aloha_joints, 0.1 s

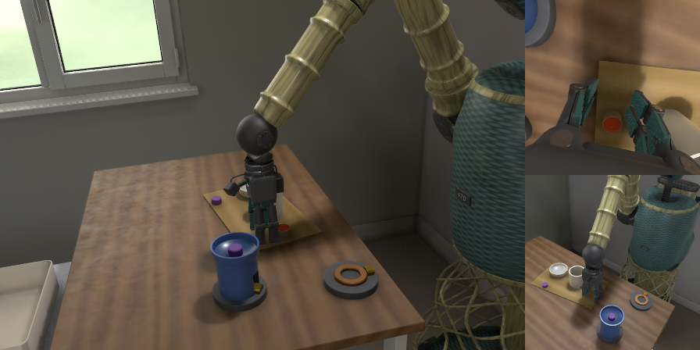R joints 152 -11 13 107 5 -42 14, 686 -29 879, 0 -1 -100, 0 -100 1, 57. Torso joints 462. Camera 860 928 1451, -17 -90 -41, -97 21 -7
[2.647, -0.200, 0.228, 1.873, 0.083, -0.740, 0.236, 0.51, 0.462]

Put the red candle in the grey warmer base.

[2.640, -0.201, 0.227, 1.873, 0.083, -0.734, 0.236, 0.51, 0.462]
